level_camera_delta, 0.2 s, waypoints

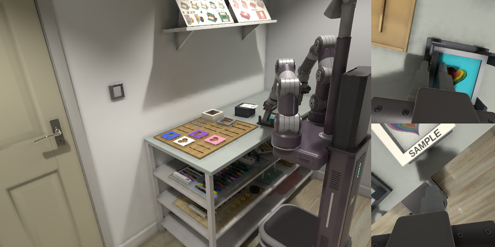R 723 531 1554, -3 99 10, 98 1 21, 0. L 484 595 1482, -22 95 23, 71 0 70, 18. Base. Camera 1445, -3 37 93, 100 8 0

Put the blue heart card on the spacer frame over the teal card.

R500500500500500500500 L500500500500500500501 B500500500
